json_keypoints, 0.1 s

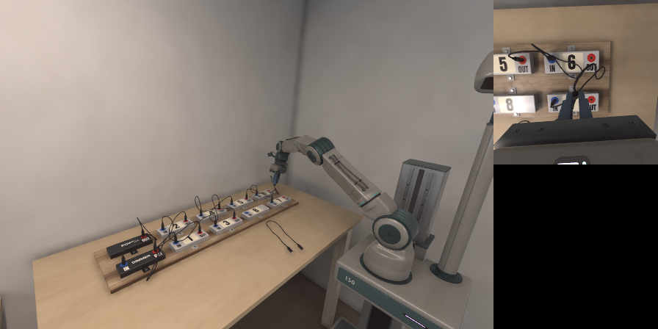R -94 -681 138, 1 -17 -99, -100 -9 1, 10. Base. Camera 912 184 646, -63 -71 -30, -76 65 4
{"arm": {"points": [-95.0, -660.5, 256.5, -79.0, -679.5, 138.1, -109.1, -682.3, 138.4]}, "base": [0.0, 0.0, 0.000]}

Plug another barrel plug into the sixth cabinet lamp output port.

{"arm": {"points": [-117.0, -677.3, 245.0, -101.1, -709.7, 130.1, -120.9, -713.9, 130.3]}, "base": [0.2, 0.0, 0.000]}
